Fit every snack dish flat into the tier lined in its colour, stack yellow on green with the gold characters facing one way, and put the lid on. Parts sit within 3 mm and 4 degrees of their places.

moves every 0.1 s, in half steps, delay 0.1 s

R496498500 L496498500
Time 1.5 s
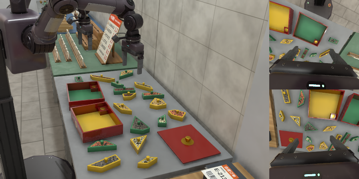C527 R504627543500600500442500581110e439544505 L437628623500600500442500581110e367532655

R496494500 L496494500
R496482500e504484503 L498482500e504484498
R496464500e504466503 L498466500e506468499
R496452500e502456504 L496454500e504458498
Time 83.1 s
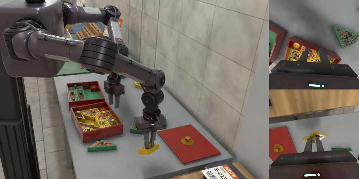C527 R524680471500600500405500470013e480569427 L486684556500600500569500427036e473581620

L620500490500504500500
L618500490
L618500490500504498500
L618500492e537502421
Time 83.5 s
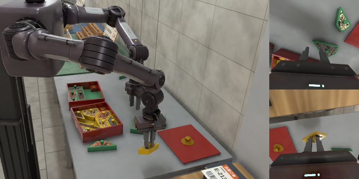C527 R524680471500600500405500470013e480569427 L513684554499600500567501425036e480580609

L616502492500504498500e535506409
L604502492e525510408
L584504494500502498500e519520409
L556504497
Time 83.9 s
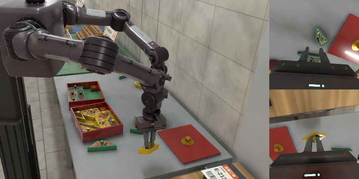C527 R524680471500600500405500470013e480569427 L539685552499600500564501423036e486581592

L526504501
L508500503
hold
hold
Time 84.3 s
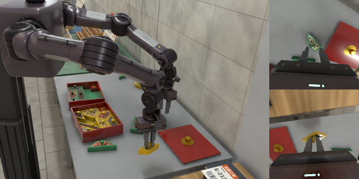C527 R524680471500600500405500470013e480569427 L547686551499600500564500423036e487584582

hold
hold
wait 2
L494498503
hold
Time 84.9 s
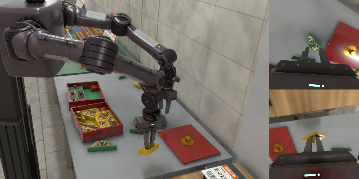C527 R524680471500600500405500470013e480569427 L547686551500600500564500423036e487584583

hold
hold
L494508503
L494518503
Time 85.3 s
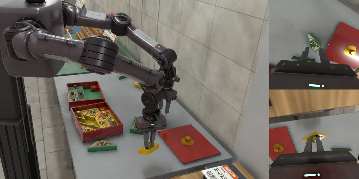C527 R524680471500600500405500470013e480569427 L547686551500600500564500423036e487584583

L494530503
L494536503
L496534502
L496528500
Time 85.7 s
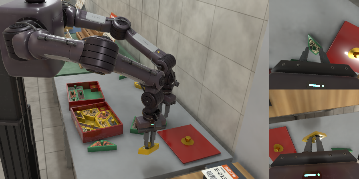C527 R524680471500600500405500470013e480569427 L547694552500600500564500423036e487588580

L494520501
L494512503500500500464
L496506502
hold
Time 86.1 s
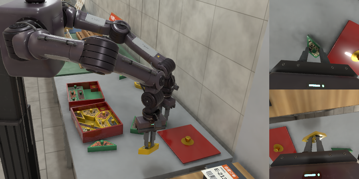C527 R524680471500600500405500470013e480569427 L547698551499600500564500423036e486591577

hold
hold
hold
hold
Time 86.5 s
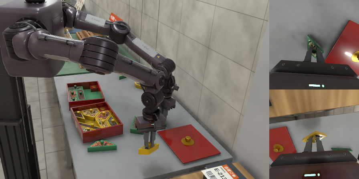C527 R524680471500600500405500470013e480569427 L547698551500600500564500423014e486592577

hold
L494494501
L494482501
L494468503
L494446503
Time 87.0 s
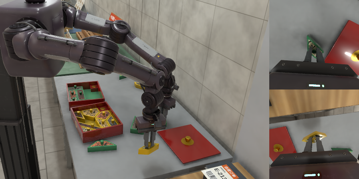C527 R524680471500600500405500470013e480569427 L547697551500600500564500423014e486591578

R496498500 L494430503500502500500
R492496501500504500500 L484428502500510500500
R484492502500508500500 L470438504500522500500
R470492504500516500500 L449460508500542500500
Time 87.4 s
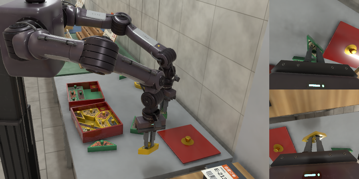C527 R524680471500600500404500471013e480569426 L546684551500600500561500421014e487582586

R459492507500524500500 L427482511500562500500e489466556
R452492506500528500500 L413494512500574500500e484466554
R448494506500530500500e495504495 L409496513500580502500e484468548
R448496506500532500500e488508481 L407496513500582502500e483472542
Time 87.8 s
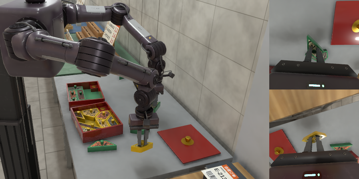C527 R516679472500600500401500487013e477569422 L532678553501600500522500402014e484573599

R448498506500532500500e487512479 L407496513500582502500e482474536
R448498504500530500500 L407498511500580502500e482476534
R448496506500530500500 L407496511500580500500e482482532
R448498506500532500500 L407498513498582500500e476500539
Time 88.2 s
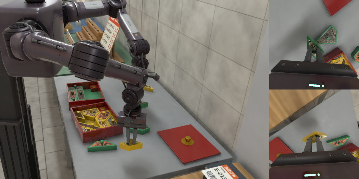C527 R505678473500600500401500512013e474571417 L512678556500600501460501408014e480567609

R448500506500532500500 L407500513498582502500e473520546
R448500506500530500500 L407500513500582502500e478516535
R450500506500530500500 L409500513500582500500e479512529
R448502504500532500500 L409502513500582500500e478518531
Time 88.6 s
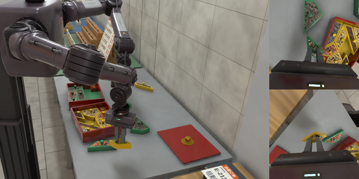C527 R494678475500600500406500535013e472572414 L491678559500600500414500450014e474568619

R448500504500532500500 L409502511500580500500e479516527
R448502506500530500500 L409502511500580500500e481518524
R450504506500530502500 L409504511500580500500e475530527
R456502505500526500500 L421502511500570500500e475530523
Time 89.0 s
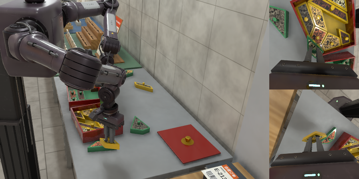C527 R483679476500600500418500557013e470575412 L471678561500600500401500510014e469571625

R462504505500522500500 L435504510502558502500e484532516
R474504501500516500500 L456504505500540502500e485524512
R486504500500508500500 L474504503500522500500e489516509
Le494510503
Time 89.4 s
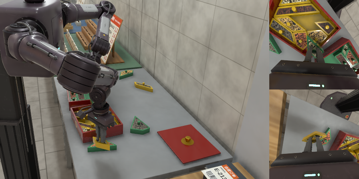C527 R475680477500600500429500570013e469577411 L457679563500600500415500552014e464578630

hold
L498498498500500500500
hold
hold
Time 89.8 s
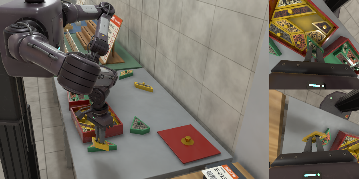C527 R474680477500600500429500571013e469577411 L456680564500600500417500555014e464579630

hold
L500500500
hold
L500500500
hold
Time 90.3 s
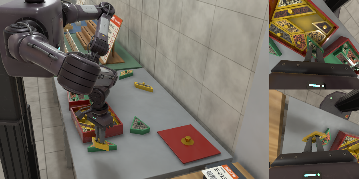C527 R474680477500600500429500571013e469577411 L456680563500600500417500555014e464579630

hold
hold
B499502500
B497510500
B494521500
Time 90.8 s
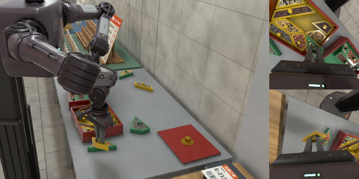C527 R474680477500600500429500571013e469577412 L456680564500600500417500555014e464579630

B491532500
L495500511 B488541500
B486548500
B484554499
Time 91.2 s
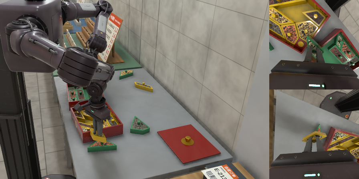C527 R470680493500600500429500571013e466577425 L451680579500600500417500555014e459579644

B483558499
B482559500
B483558500
B484556500
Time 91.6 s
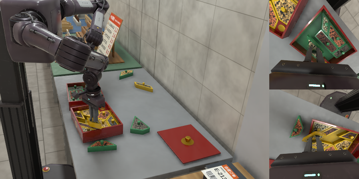C527 R462680518500600500429500571013e457577449 L444680605500600500417500555014e453579668

B485551500
B487544500
B489536499
B492527499
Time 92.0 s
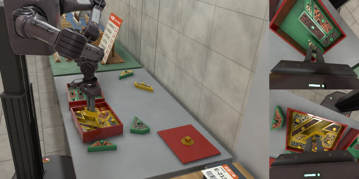C527 R455680540500600499429501571013e451577472 L437680627500600500417500555014e446579691

B495517500
hold
hold
R499500494 B500500500
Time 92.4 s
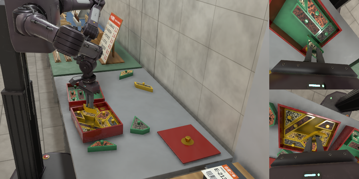C527 R454680546500600499430500571013e448577480 L435680633500600500417500555014e444579699

R497502492500502500500 L497498494
R497502492 L496498497
R497506492500502500500 L497500492
R499510490500502500500 L498500486
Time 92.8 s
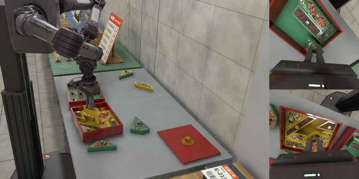C527 R454681544500600500430500572013e447578479 L435680631500600500417500555014e444579698

R499512492 L499502488
R500514496 L499504492
R498514498 L498510496
R498514500 L498514500500498500500
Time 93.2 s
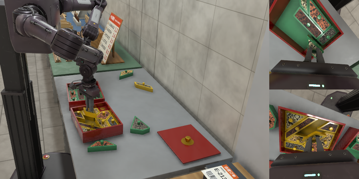C527 R454684543500600500431500572013e446579479 L436681629500600500417500555014e447580696

R498514502 L496518502
R498516502 L498518500
R498516500 L498520500
R498516498 L498520500
